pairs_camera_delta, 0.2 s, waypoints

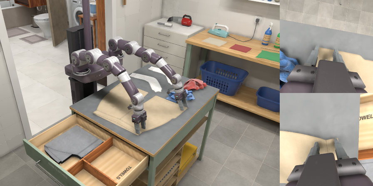R 5 236 1620, 9 89 44, -61 40 -69, 51. L 328 104 1849, 31 92 25, -62 39 -68, 49. Base. Camera 1911, 4 -85 -52

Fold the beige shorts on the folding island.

R: position x=-1 y=+5 z=+4 rotation rx=-0.1 ry=+0.0 rz=-0.1 | L: position x=+0 y=+6 z=+3 rotation rx=-0.1 ry=+0.1 rz=-0.1
